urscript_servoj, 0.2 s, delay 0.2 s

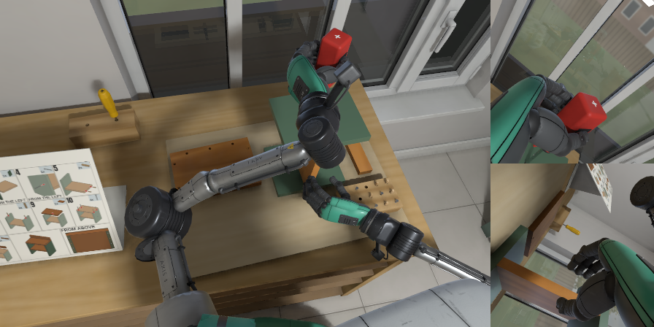R joints 43 51 -64 127 16 -18 -43, 464 23 144, 93 31 -20, -32 95 0, 45, tips 15 17 125, 21 77 126, 4 76 125, -12 77 122, -28 79 109. L joints 80 32 -51 117 13 -90 137, 579 65 439, 80 -55 -23, -57 -82 -3, 36, tips 17 -20 125, 21 -71 125, 4 -71 126, -12 -71 121, -27 -67 109. Torso joints 279. Base. Camera 77 178 880, 50 4 -87, 10 -100 1
servoj([0.7536, 0.8831, -1.1117, 2.2236, 0.2838, -0.3220, -0.7580]) # right
rq_move(136) # right
set_thumb([0.015, 0.017, 0.125]) # right
set_index([0.021, 0.077, 0.126]) # right
set_middle([0.004, 0.076, 0.125]) # right
set_ring([-0.012, 0.077, 0.122]) # right
set_little([-0.028, 0.079, 0.109]) # right
servoj([1.3928, 0.5578, -0.8930, 2.0421, 0.2334, -1.5783, 2.3923]) # left
rq_move(160) # left
set_thumb([0.017, -0.020, 0.125]) # left
set_index([0.021, -0.071, 0.125]) # left
set_middle([0.004, -0.071, 0.126]) # left
set_ring([-0.012, -0.071, 0.121]) # left
set_little([-0.027, -0.067, 0.109]) # left
set_torso([0.279])
set_base([0.000, 0.000, 0.0000])

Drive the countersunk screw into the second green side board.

servoj([0.7592, 0.8832, -1.1140, 2.2201, 0.2891, -0.3202, -0.7585]) # right
rq_move(135) # right
set_little([-0.028, 0.078, 0.109]) # right
servoj([1.3794, 0.5565, -0.8989, 2.0362, 0.2411, -1.5712, 2.3959]) # left
rq_move(199) # left
set_thumb([0.019, -0.058, 0.111]) # left
set_index([0.020, -0.050, 0.119]) # left
set_middle([0.004, -0.059, 0.122]) # left
set_ring([-0.012, -0.067, 0.120]) # left
set_little([-0.028, -0.066, 0.109]) # left
set_base([0.000, 0.000, -0.0004])
